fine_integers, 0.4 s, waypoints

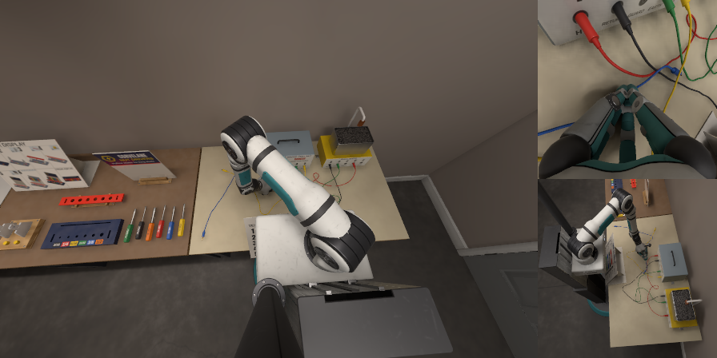R 453 124 821, 32 -59 -74, -95 -24 -21, 2, tips 0 -9 151, 9 -3 151, 6 7 151, -4 7 151, -7 -2 151. Base. Camera 5 184 1792, 45 -3 -89, -7 -100 0
45330,12430,82141,20693,-17437,9669,157,0,-885,15094,897,-338,15148,640,679,15129,-380,725,15095,-722,-222,15073,0,0,0

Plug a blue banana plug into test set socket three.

42715,15493,82058,20708,-17437,9630,1335,0,1143,13947,-1585,544,13796,-983,-1324,13787,977,-1330,13822,1608,530,13808,5,4,2
